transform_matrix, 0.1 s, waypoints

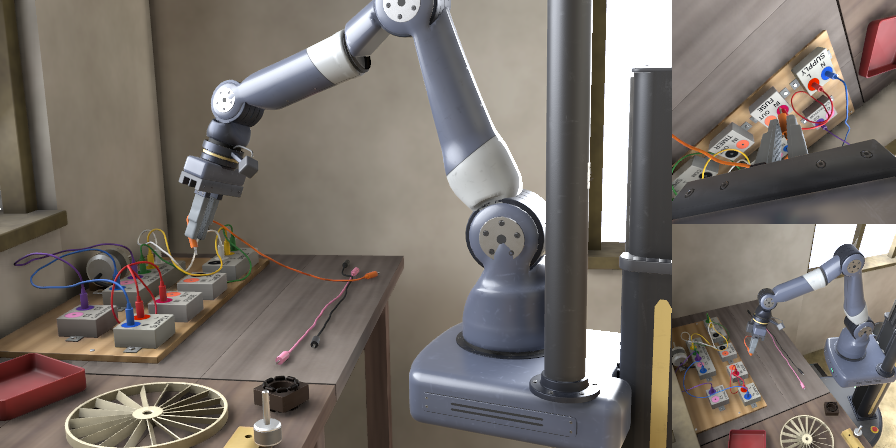R 571 96 167, 28 25 -93, 4 96 27, 11. Base. Camera -314 1203 458, 48 -86 -20, -88 -48 -4
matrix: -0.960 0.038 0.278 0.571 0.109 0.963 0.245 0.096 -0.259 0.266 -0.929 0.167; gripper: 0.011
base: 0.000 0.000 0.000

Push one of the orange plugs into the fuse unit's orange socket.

matrix: -0.943 -0.026 0.332 0.601 0.055 0.971 0.234 0.087 -0.328 0.239 -0.914 0.159; gripper: 0.000
base: 0.001 0.000 0.001
